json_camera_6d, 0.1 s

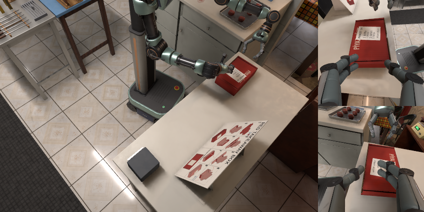R 392 -232 1336, 58 -22 79, 78 45 -44, 30, tips 0 -24 145, 12 23 147, -12 23 146. L 560 -320 1415, -44 83 34, -70 -55 46, 60, tips 0 40 145, 12 -37 146, -12 -38 146. Base. Camera 2024, 1 -49 -87
{"right": {"position": [0.392, -0.232, 1.336], "rotation": [0.252, -0.866, -0.432, 0.777, 0.448, -0.443], "gripper": 0.030, "thumb": [0.000, -0.024, 0.145], "index": [0.012, 0.023, 0.147], "middle": [-0.012, 0.023, 0.146]}, "left": {"position": [0.560, -0.320, 1.415], "rotation": [-0.567, 0.034, -0.823, -0.698, -0.550, 0.458], "gripper": 0.060, "thumb": [0.000, 0.040, 0.145], "index": [0.012, -0.037, 0.146], "middle": [-0.012, -0.038, 0.146]}, "base": [0.000, 0.000, 0.000]}

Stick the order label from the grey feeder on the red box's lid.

{"right": {"position": [0.355, -0.210, 1.306], "rotation": [0.250, -0.865, -0.436, 0.778, 0.447, -0.442], "gripper": 0.030, "thumb": [0.000, -0.024, 0.145], "index": [0.012, 0.023, 0.147], "middle": [-0.012, 0.023, 0.146]}, "left": {"position": [0.556, -0.361, 1.408], "rotation": [-0.565, 0.030, -0.825, -0.697, -0.552, 0.457], "gripper": 0.059, "thumb": [0.000, 0.039, 0.145], "index": [0.012, -0.037, 0.146], "middle": [-0.012, -0.038, 0.146]}, "base": [0.000, 0.000, 0.000]}
